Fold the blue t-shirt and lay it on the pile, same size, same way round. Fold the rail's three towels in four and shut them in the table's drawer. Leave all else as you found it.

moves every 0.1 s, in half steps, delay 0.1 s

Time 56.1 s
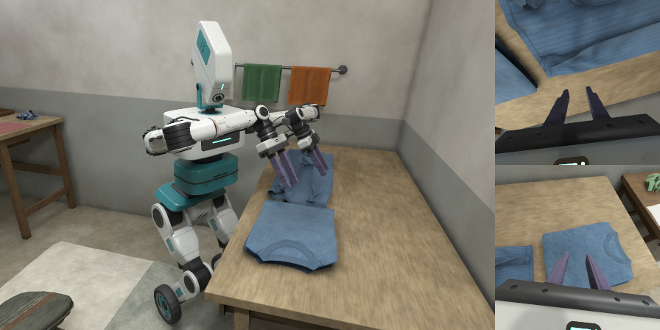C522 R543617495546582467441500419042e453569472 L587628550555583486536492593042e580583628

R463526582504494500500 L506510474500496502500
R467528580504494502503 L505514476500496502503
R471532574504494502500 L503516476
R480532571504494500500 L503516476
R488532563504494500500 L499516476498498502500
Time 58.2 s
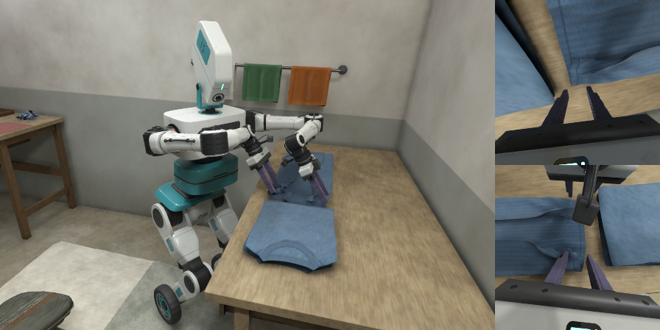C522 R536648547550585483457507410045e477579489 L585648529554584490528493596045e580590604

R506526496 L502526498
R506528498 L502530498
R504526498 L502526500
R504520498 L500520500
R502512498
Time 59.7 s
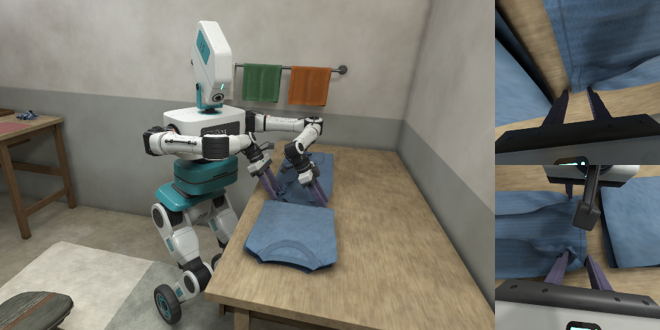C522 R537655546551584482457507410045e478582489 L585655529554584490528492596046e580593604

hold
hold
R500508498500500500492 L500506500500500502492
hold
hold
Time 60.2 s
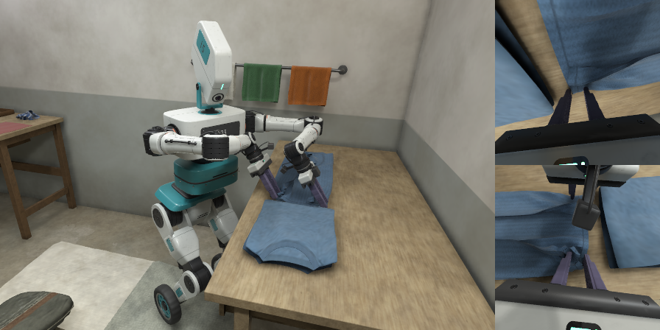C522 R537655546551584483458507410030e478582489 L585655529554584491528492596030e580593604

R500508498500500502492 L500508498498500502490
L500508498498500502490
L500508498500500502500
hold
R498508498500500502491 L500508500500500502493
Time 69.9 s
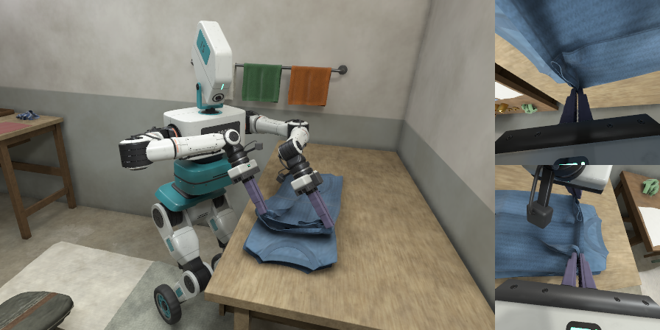C522 R519634473546581463457484411006e424579459 L569634455547575454553517583004e555588560

R485534443494502502500 L487532445492506502500
R487536449494502502500 L487536449492504502500
R489534455494504502500 L489534453494504504500
R494522472 L494522472496504502500
R499506490498500500500
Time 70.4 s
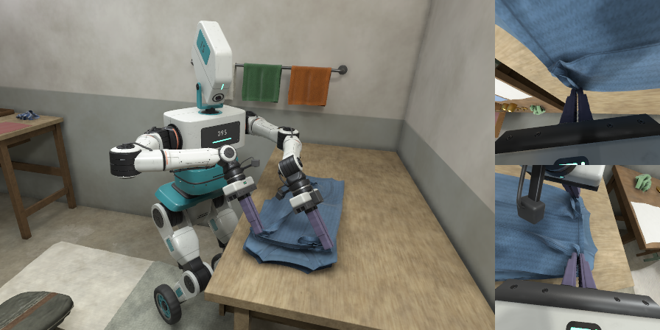C522 R515643459544579458455479413006e417585458 L566643442543574448556523580004e545594552

L500502500
hold
R500502500
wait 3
R496502494 L498500498
R495502488 L496500494
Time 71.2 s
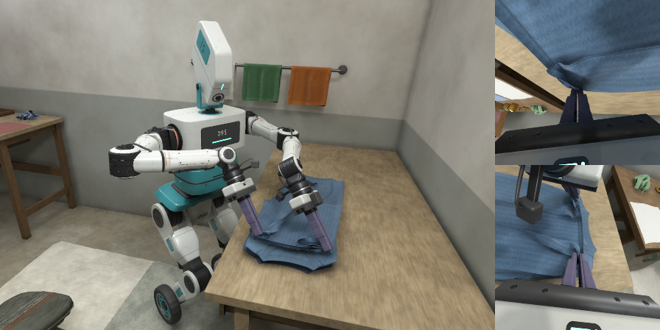C522 R515643458544579458455479413006e416585458 L566643441543573447556524579004e544595552

R493502482498502500500 L494502492498502502500
R491500479 L494502492
R491500479498502502500 L496502494
R489500479 L494500492
R491502479 L494500492498502500500
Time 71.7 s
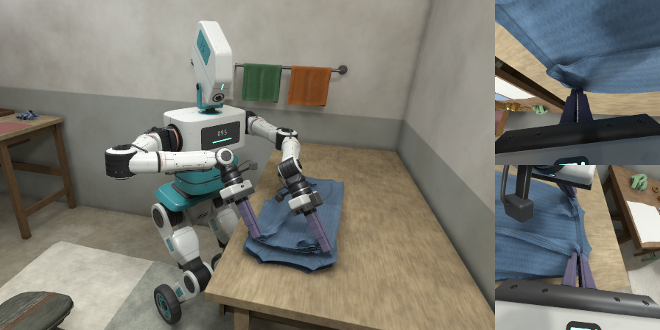C522 R513643454544579457454478414006e413586458 L565643440542573446557525578004e543595551

R493502484 L496500494
R496502492
L500502498500500502500
hold
L500500500
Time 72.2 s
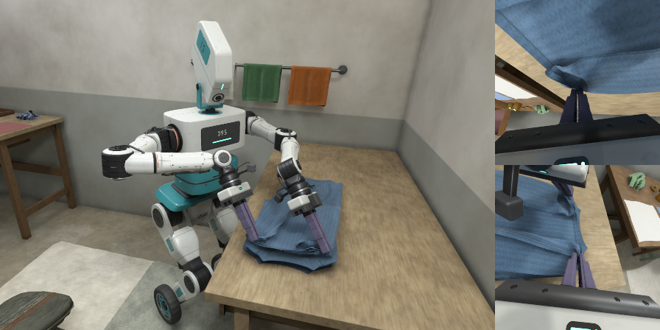C522 R512643451544579457454478414006e411586458 L564644439541573446557526578004e542595550

hold
L500500500
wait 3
R500500498500502500509 L500500498500500500511
R498500496 L500500496
R498500494500500500524 L498500494500500500526
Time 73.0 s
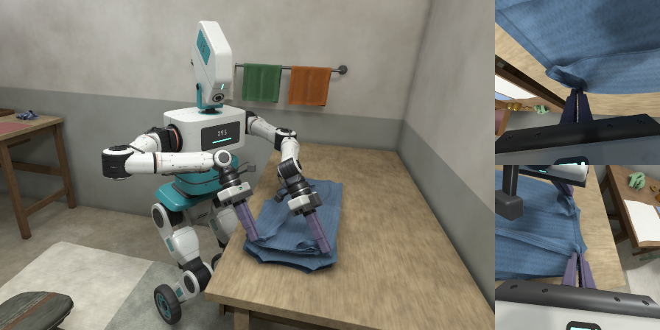C522 R512643451543579456454478414006e411586458 L564643439541573446557526578004e542595550

R498500494 L498500494
R500498496500500500507 L500498496500500500517
R500492498 L500494498
R500486500500500502508 L500488498500500500508
R498478500 L498480498
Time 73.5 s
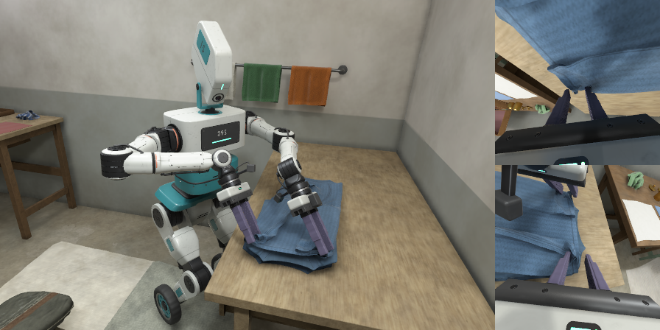C522 R511642450543579456453478414045e410585458 L564642437541573446557526578045e539594549

R498472500 L498472502
R501466510500502498500 L500464508502504498500
R507460524502502498500 L503460514502506498500
R513456543504502498500e524470503 L507456524504508498500
R519456557504502498500e534468504 L510454533504508496500
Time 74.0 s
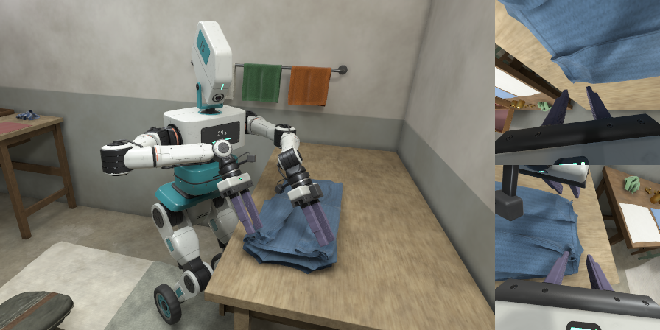C522 R512633453543579457452479415045e413580459 L564633439540573445560524576045e544589552

R522462563504504498500e540470504 L510464539504508496500
R522474563504504498500e546474507 L510474539504508498500
R522486561504504498500 L512486537502508498500
R522496559504502498500 L510494535502508498500
R522500559502502498500 L510500535504508498500
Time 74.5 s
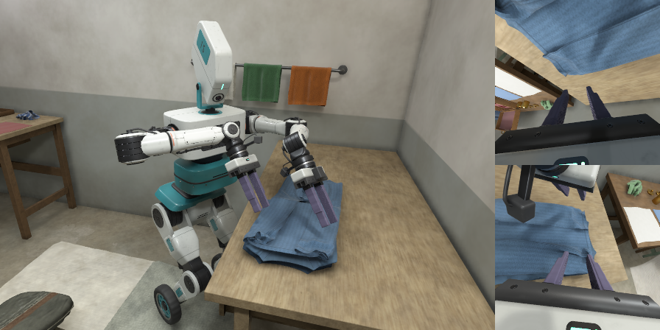C522 R517626469543580458450483415045e423575460 L567626449538574444566520572045e554585560

R524500560502502498500 L510500535504508498500
R526498560504502498500 L512500539504508498500
R526500562504504498500 L514498539504508496500
R526500564 L514498539504508496500
R528498564502502500500 L514500539502508498500
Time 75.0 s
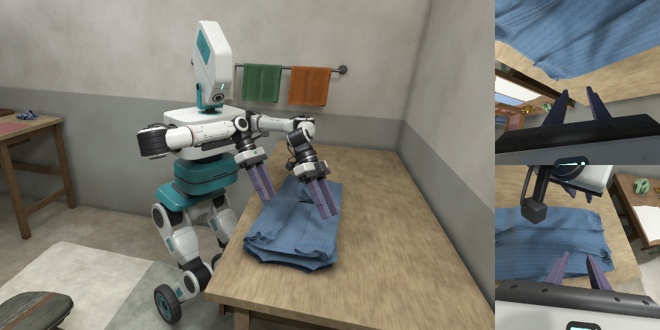C522 R524625486543580459447486416045e438571464 L570625459536575444572516568045e563585569

R530498564504502498500 L514500539502508498500
R530500566504502498500 L514500541504508498500
R532500566504504498500 L515500543504508498500
R534500568 L517500543504510498500
R536500570502502498500 L517500543504510498500
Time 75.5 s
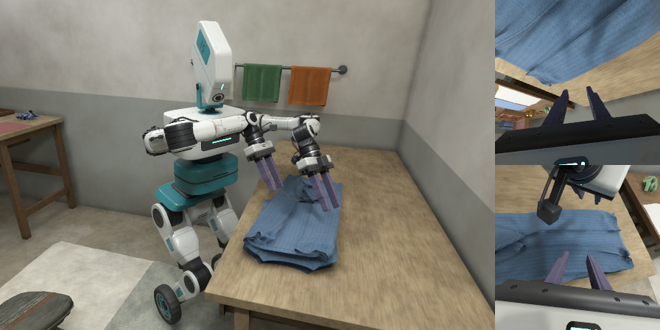C522 R533625504543581460444489418045e455568473 L574625470533575443577513562045e571585580

R536500570504502498500 L515500545504508496500
R536500572504502498500 L517500545502508496500
R538500572502502498500 L517500547502508498500
R540498575502502498500 L519500549504508498500
R538498570504502498500 L517500545504508498500
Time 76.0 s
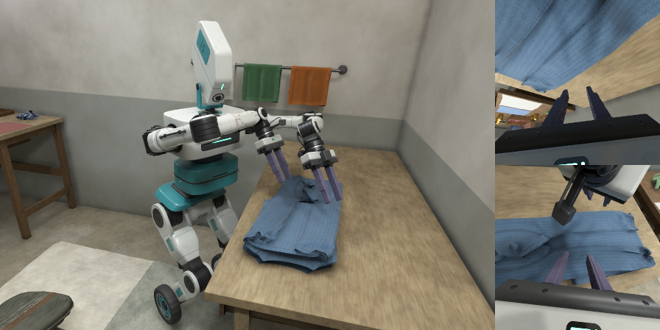C522 R544625526543582461442492419045e475567491 L579625484530576442583509555045e578585596

R523500543 L510500527
R507500514 L504502508
hold
hold
R500502500500500500500
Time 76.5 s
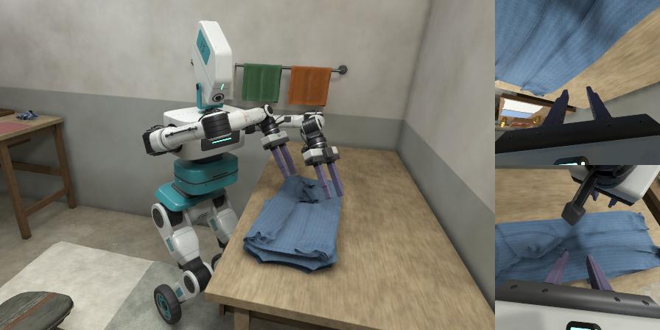C522 R548625533543582462441493419045e478567496 L581625489529577443585507553045e579586600

hold
R500500500
L500500498
hold
hold
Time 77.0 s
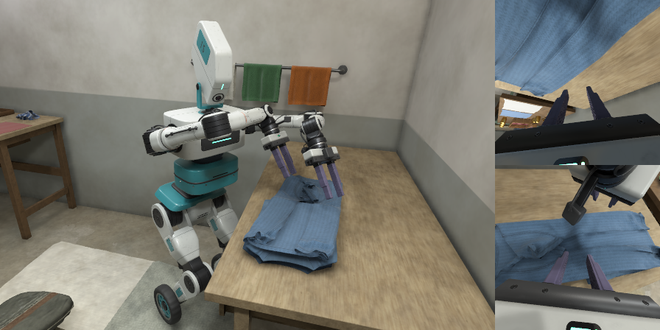C522 R548625533543582462441493419045e478567496 L581625489529577443585507553045e579586600

hold
B500500503
B500500513
B500500526
L502500502 B500500539
R502500502 L502500504 B500500550
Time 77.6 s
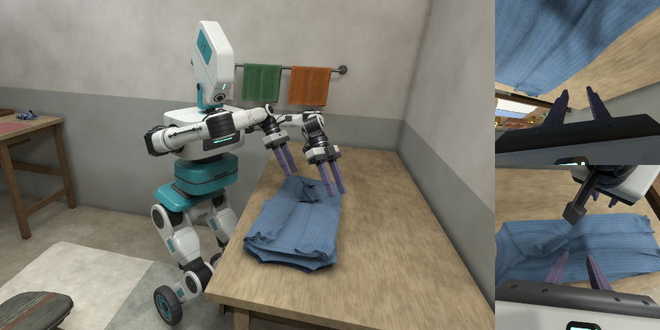C522 R551625539545582464446493416045e481567497 L586625496532577444582507557045e578586605

B500500559
R500500502 L502500502 B500500566
B500500571
B500500574
B500500573
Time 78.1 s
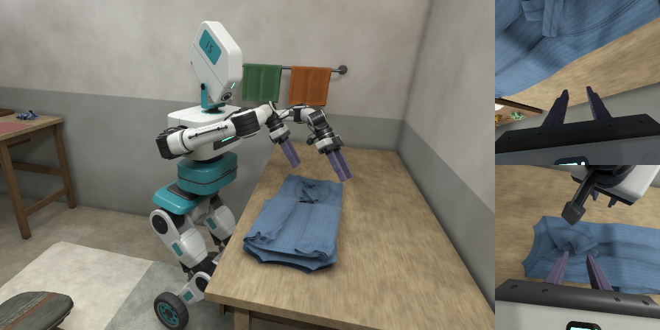C522 R559625565552582476468493406045e501567507 L604625532545577454565507575045e570586634

B500500570
R500500500 B500500564
B500500556
B500500546
L500500498 B500500534
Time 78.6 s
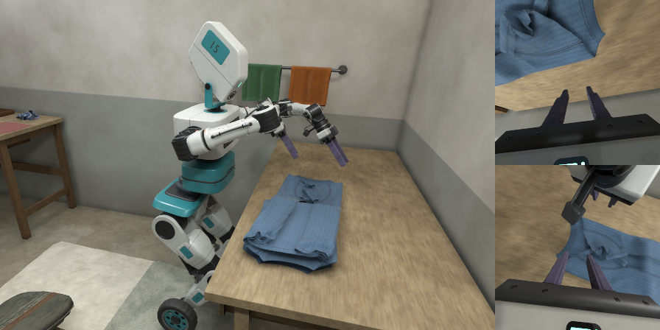C522 R561625592556582490492493401045e520567522 L612625571555577466545508589045e554586663

R500500498 B500500521
L500500496 B500500509
R500500496
R500500498
hold
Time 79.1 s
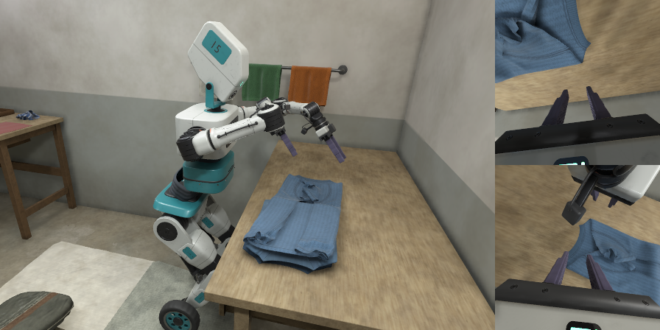C522 R560625597557582493497493400045e524567527 L613625579556577469540508591045e548586670

hold
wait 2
R502518502 L500518502
R506538506500502500500 L502538502500502500500
R508554508 L504554504500504500500
R510560507500502502500 L506560506500504498500
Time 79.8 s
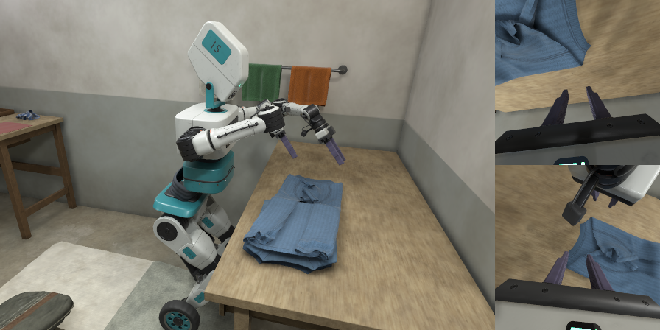C522 R561629598557582493497493400045e525569528 L613629580556577469540507591045e548588670

R510564509500502502500 L504564506500504498500
R508562508 L504562504500504500500
R508554508500502500500 L502554504500504500500
R506544506 L502542504
R502524504 L500524502
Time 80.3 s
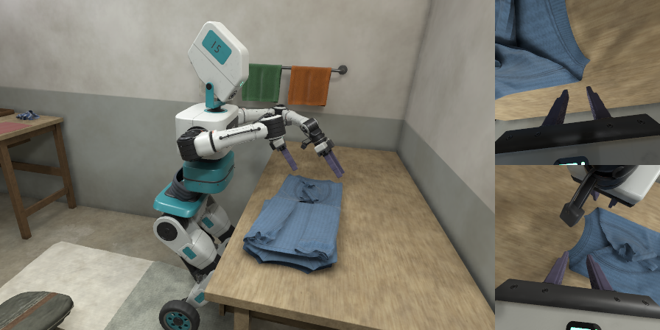C522 R563646600556582491495493400045e527577532 L614646581556576467544507590045e548596673

R500508500
L500500500
hold
hold
R500506500 L500508500
R500516500 L500516500
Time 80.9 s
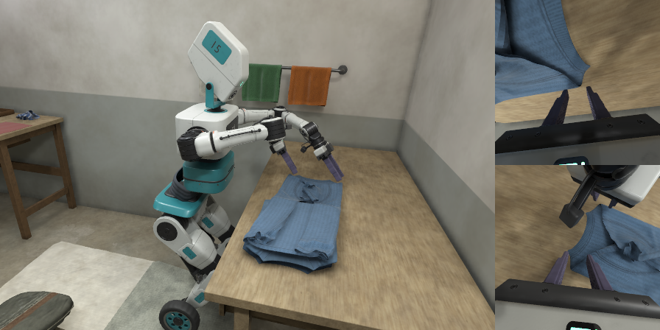C522 R564649600556582491495493400045e527578533 L614649581556576467544507589045e548597673

R500522500 L500522500
R500524500 L500524500
R500524500 L500522500
R500518500 L500518500
R500510500 L500510500
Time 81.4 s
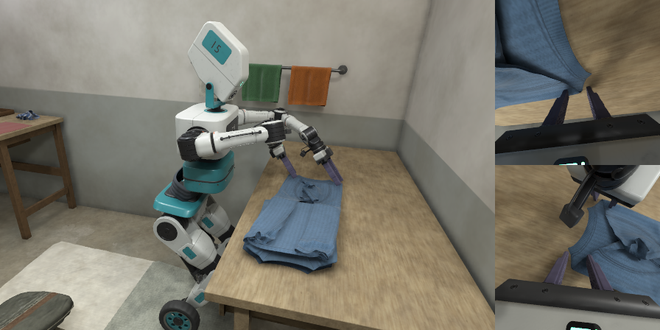C522 R564655600556582491495493400045e528581533 L614655581556576467544507590045e547600673

hold
hold
R500506498500500502493 L500504498500500502493
R500506496500500502487 L498504498500500502487
L498504496
R500506494500500502485 L498504496502500500481
